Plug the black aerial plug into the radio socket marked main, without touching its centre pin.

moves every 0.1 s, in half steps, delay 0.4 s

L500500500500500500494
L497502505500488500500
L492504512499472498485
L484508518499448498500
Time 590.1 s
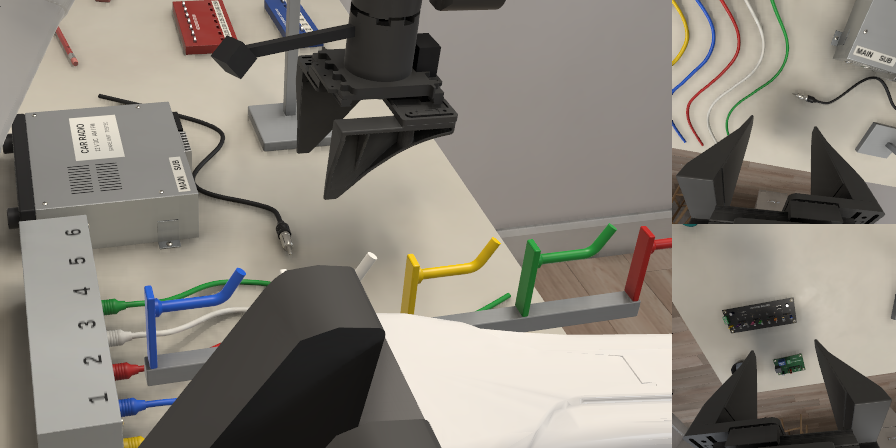C534 R541626314497600500475500597075 L504627458498600499475500597075

L481514527499424498487
L479520531499410498500
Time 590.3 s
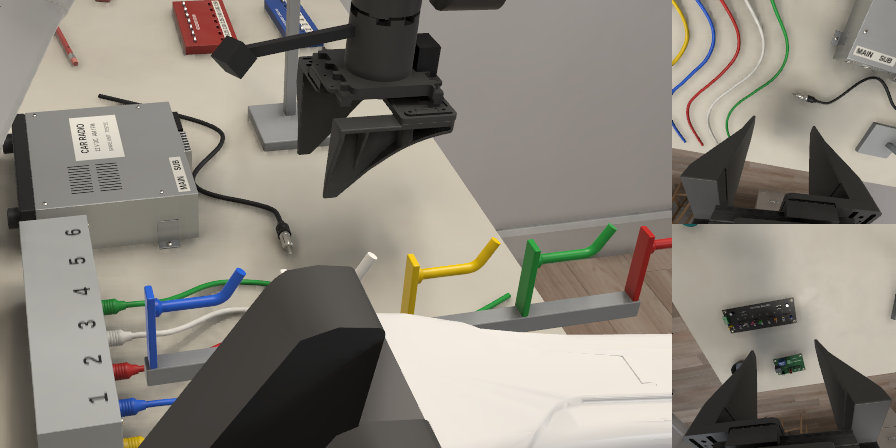C534 R541626315497600500475500597075 L504627458498600499475500597069

L479526528499404498491
L481530524499406498500
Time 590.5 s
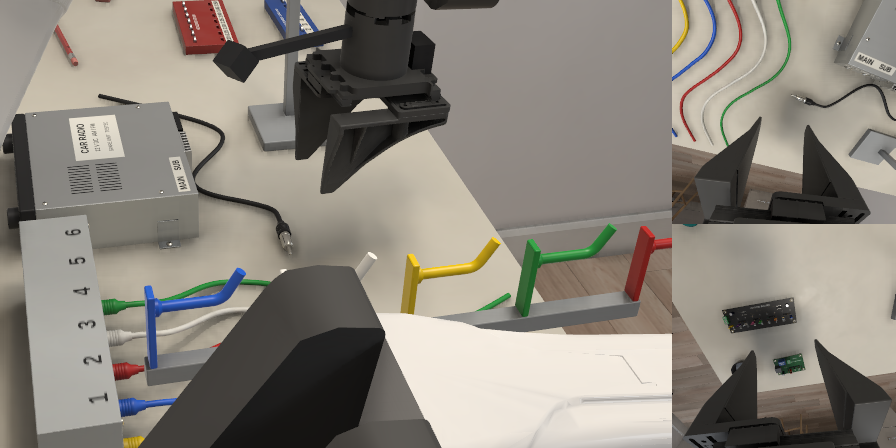C534 R541626315497600500475500597075 L503628460499600498463501593055

L485532523499406498500
L488532520499412498500
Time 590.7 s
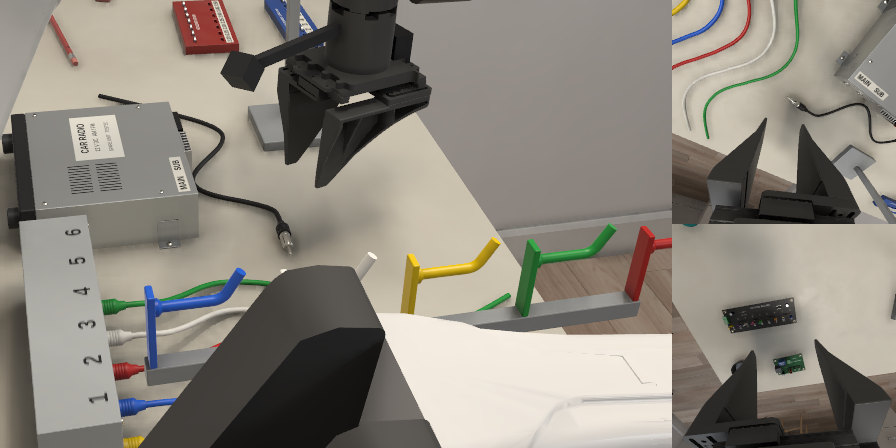C534 R541626315497600500475500597075 L501630462499600498439501579042

L489530517499420498500
L492524512499436498500
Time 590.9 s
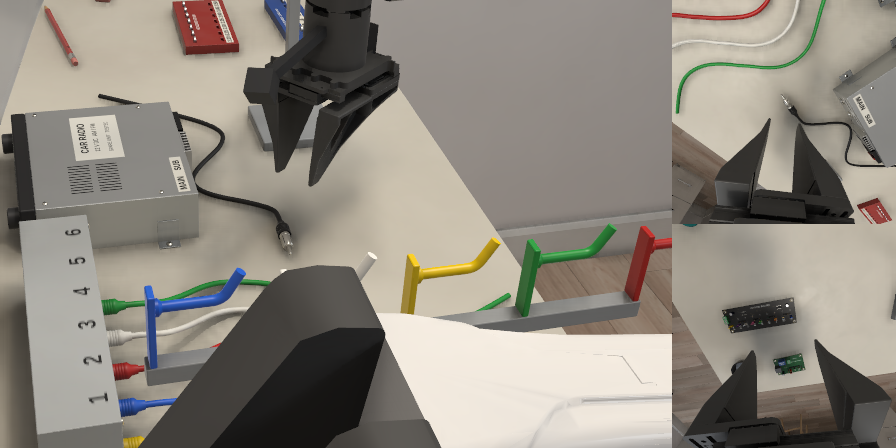C534 R541626315497600500475500597075 L499633465500600498417501555033

L495518507499454498500
L498510504500474497500
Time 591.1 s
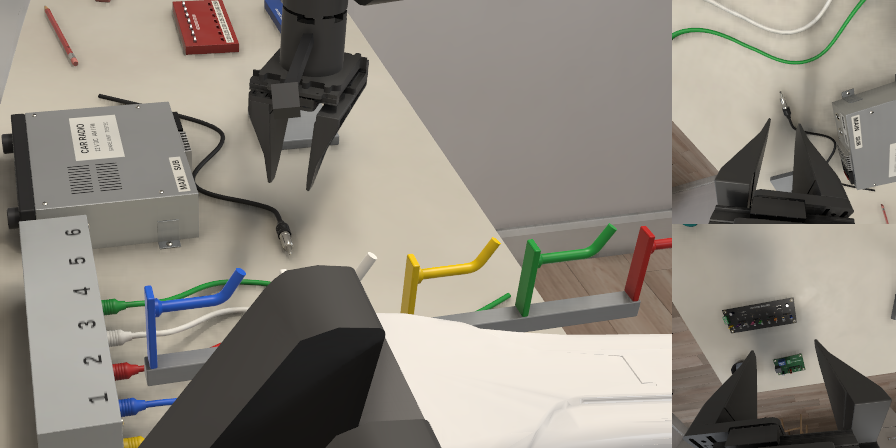C534 R541626315497600500475500597075 L498636467501600497404502527033

L498504501500488497500
hold
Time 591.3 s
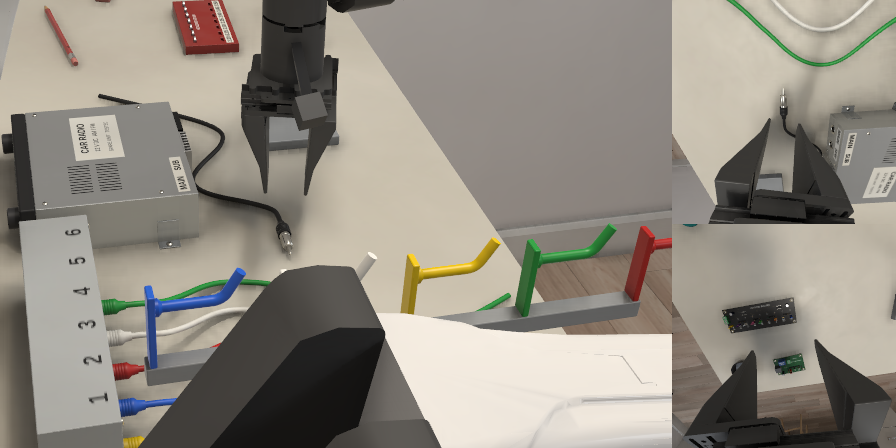C534 R541626315497600500475500597075 L497639469502600497400502501033

hold
L498516501498500501500
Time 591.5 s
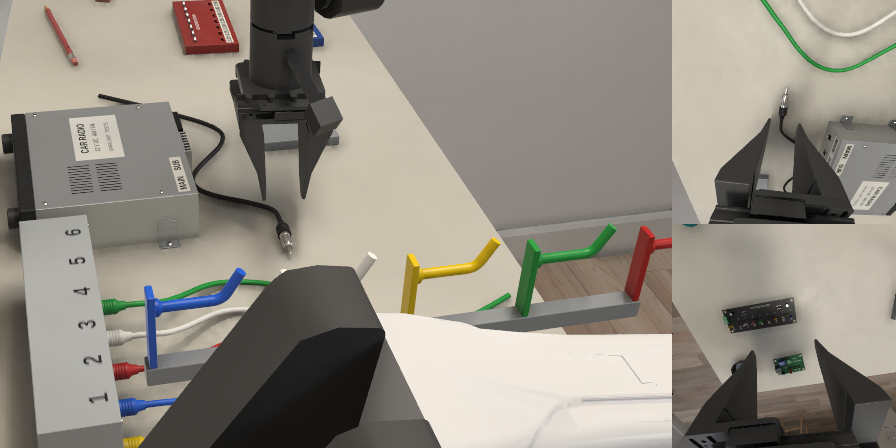C534 R541626315497600500475500597075 L496641470503600498401502488033

L498532501500498503500
L498544501
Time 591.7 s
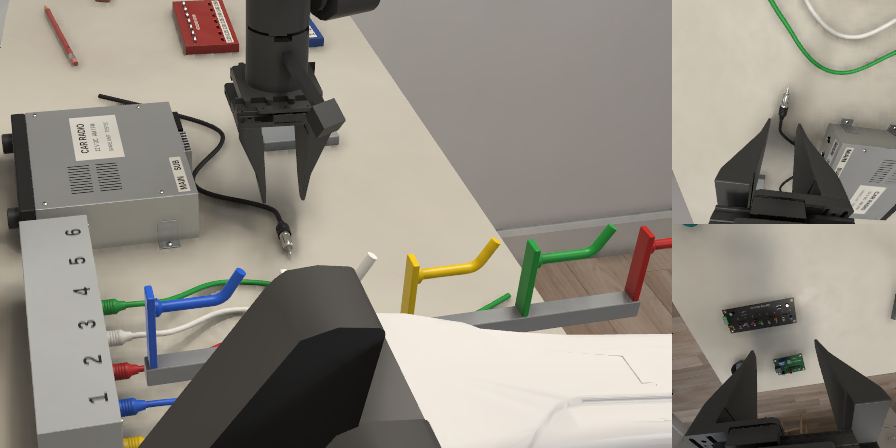C534 R541626315497600500475500597075 L496641470503600498401503485033

L498546501
L499540498
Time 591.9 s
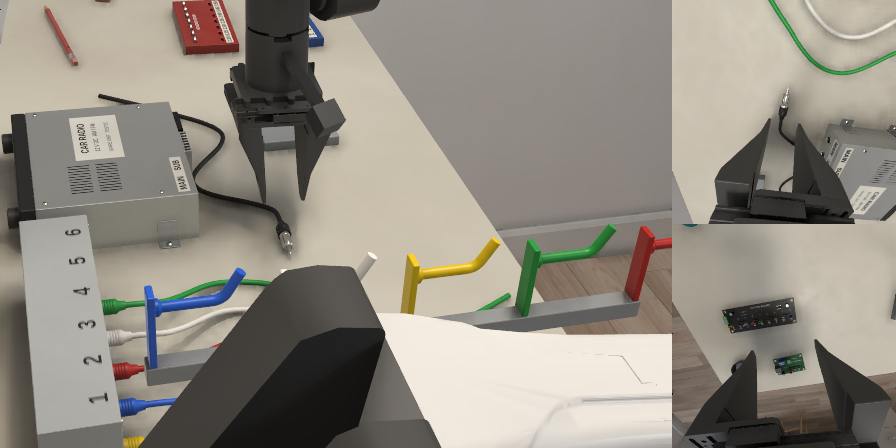C534 R541626315497600500475500597075 L496641470502600499401501488033

L497530500
L497518500
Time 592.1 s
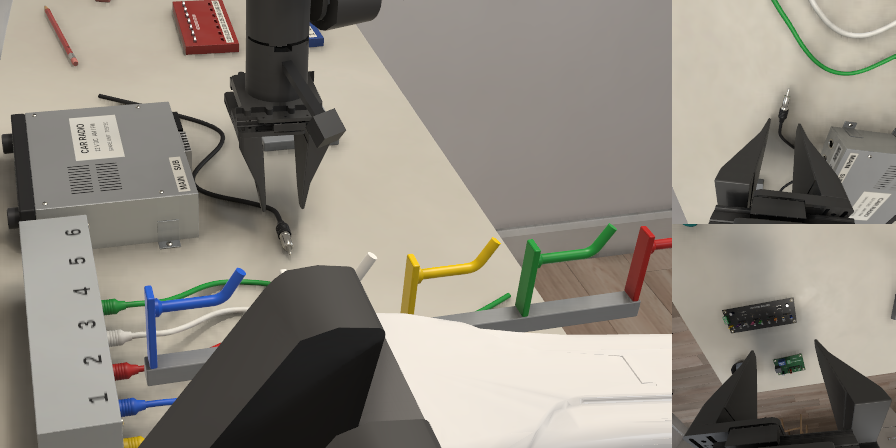C534 R541626315497600500475500597075 L496645470503600498401502485033

hold
hold
